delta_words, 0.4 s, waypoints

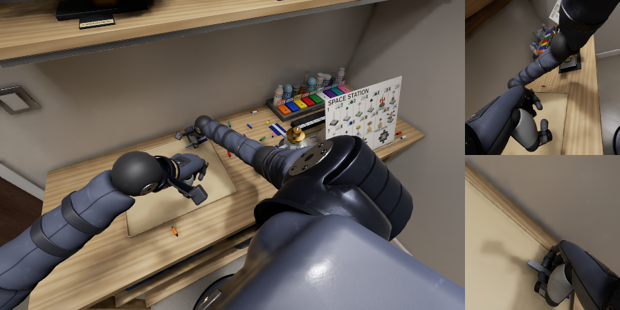R -193 696 623, -6 100 -3, -57 -1 82, 2, tips 18 34 106, 18 57 108, 6 45 63, -10 42 56, -22 42 51. L -97 458 263, 0 100 1, -42 1 -91, 10, tips 18 -29 106, 18 -65 108, 7 -43 74, -10 -40 66, -21 -40 59. Base. Head -51 51. Camera 695, 0 78 63, 100 0 0

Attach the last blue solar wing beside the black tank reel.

R right 15 up 36 away 3 tipaway 0 close 2t500503498i501496498m500500500r500500500l500500500 L away 1 close 1t500500500m500500499r500500500l500500499 B500500500
